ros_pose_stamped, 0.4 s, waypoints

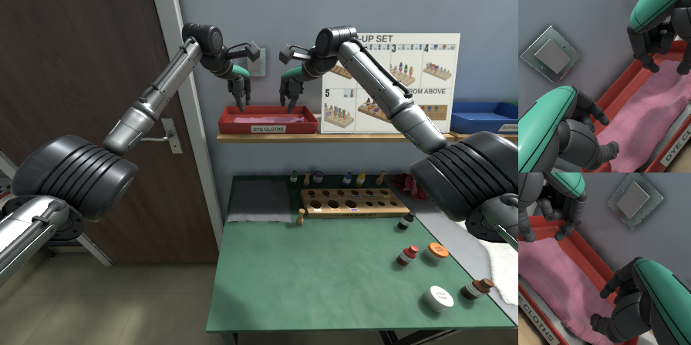R 736 -87 1137, 22 9 -97, 90 37 24, 14, tips 15 27 124, 15 67 125, 7 44 74, -10 40 66, -22 39 59. L 735 48 1141, 22 -9 -97, -91 35 -24, 14, tips 15 -27 124, 16 -68 125, 7 -43 74, -10 -40 66, -21 -39 59. Base. Head 0 28. Camera 155 0 1294, 81 0 -59, 0 -100 0
right_pose: {position: {x: 0.7357, y: -0.0872, z: 1.1366}, orientation: {x: 0.551, y: 0.826, z: 0.099, w: 0.066}}
right_gripper: {position: 0.0137}
right_thumb: {thumb_x: 0.0151, thumb_y: 0.0267, thumb_z: 0.1242}
right_index: {index_x: 0.0154, index_y: 0.0667, index_z: 0.1254}
right_middle: {middle_x: 0.0067, middle_y: 0.0440, middle_z: 0.0739}
right_ring: {ring_x: -0.0102, ring_y: 0.0399, ring_z: 0.0661}
right_little: {little_x: -0.0218, little_y: 0.0386, little_z: 0.0593}
left_pose: {position: {x: 0.7351, y: 0.0481, z: 1.1414}, orientation: {x: -0.562, y: 0.818, z: -0.102, w: 0.067}}
left_gripper: {position: 0.0139}
left_thumb: {thumb_x: 0.0149, thumb_y: -0.0266, thumb_z: 0.1243}
left_index: {index_x: 0.0155, index_y: -0.0677, index_z: 0.1250}
left_middle: {middle_x: 0.0065, middle_y: -0.0432, middle_z: 0.0741}
left_ring: {ring_x: -0.0102, ring_y: -0.0402, ring_z: 0.0661}
left_little: {little_x: -0.0213, little_y: -0.0386, little_z: 0.0592}
base: {forward: 0.0000, left: 0.0000, turn_left: 0.000}
head: {pan: 0.002, tilt: 0.490}

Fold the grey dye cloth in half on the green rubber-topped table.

right_pose: {position: {x: 0.7252, y: -0.0921, z: 1.1637}, orientation: {x: 0.556, y: 0.820, z: 0.115, w: 0.078}}
right_gripper: {position: 0.0138}
right_thumb: {thumb_x: 0.0153, thumb_y: 0.0272, thumb_z: 0.1243}
right_index: {index_x: 0.0152, index_y: 0.0664, index_z: 0.1255}
right_middle: {middle_x: 0.0066, middle_y: 0.0433, middle_z: 0.0738}
right_ring: {ring_x: -0.0104, ring_y: 0.0400, ring_z: 0.0656}
right_little: {little_x: -0.0212, little_y: 0.0388, little_z: 0.0590}
left_pose: {position: {x: 0.7245, y: 0.0520, z: 1.1689}, orientation: {x: -0.567, y: 0.811, z: -0.120, w: 0.079}}
left_gripper: {position: 0.0141}
left_thumb: {thumb_x: 0.0150, thumb_y: -0.0263, thumb_z: 0.1244}
left_index: {index_x: 0.0154, index_y: -0.0677, index_z: 0.1250}
left_middle: {middle_x: 0.0065, middle_y: -0.0432, middle_z: 0.0742}
left_ring: {ring_x: -0.0103, ring_y: -0.0401, ring_z: 0.0657}
left_little: {little_x: -0.0210, little_y: -0.0387, little_z: 0.0592}
